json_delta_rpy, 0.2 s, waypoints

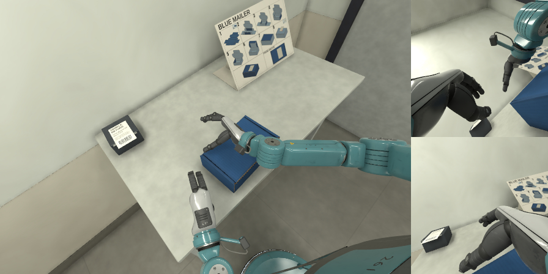R 601 -12 138, 55 69 -47, 83 -51 23, 95, tips 15 -9 124, 21 102 126, 4 102 125. L 468 101 142, 81 -26 -53, -50 16 -85, 32, tips 15 -23 124, 21 -70 125, 4 -70 126. Base. Camera 249 158 675, 52 -25 -82, -55 -83 -10

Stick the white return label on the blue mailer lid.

{"right": {"position": {"x": 0.3, "y": 0.1, "z": -0.3}, "thumb": {"thumb_x": -0.6, "thumb_y": 0.2, "thumb_z": -0.1}, "index": {"index_x": -0.1, "index_y": 0.5, "index_z": 0.2}, "middle": {"middle_x": 0.0, "middle_y": 0.2, "middle_z": 0.0}}, "left": {"position": {"x": 0.2, "y": 0.0, "z": -0.2}, "thumb": {"thumb_x": 0.0, "thumb_y": -0.3, "thumb_z": 0.0}, "index": {"index_x": 0.0, "index_y": 0.8, "index_z": 0.0}, "middle": {"middle_x": 0.0, "middle_y": 0.7, "middle_z": 0.0}}, "base": {"forward": 16.2, "left": 50.9, "turn_left": -3.3}}
